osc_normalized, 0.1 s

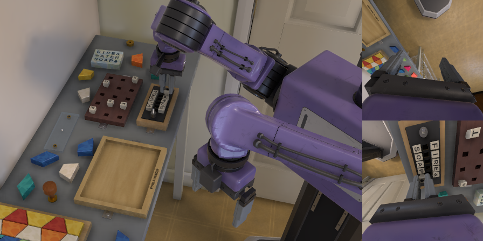R 116 -546 63, 0 0 -100, 58 -82 0, 15. L 419 -68 279, 0 0 -100, 0 100 0, 94. Camera 821 213 973, -50 -49 -71, -73 68 5

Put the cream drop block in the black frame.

[0.000, 0.000, -0.011, 0.001, 0.001, -0.005, 0.99, 0.000, 0.000, 0.000, 0.000, 0.000, 0.000, -1.00]
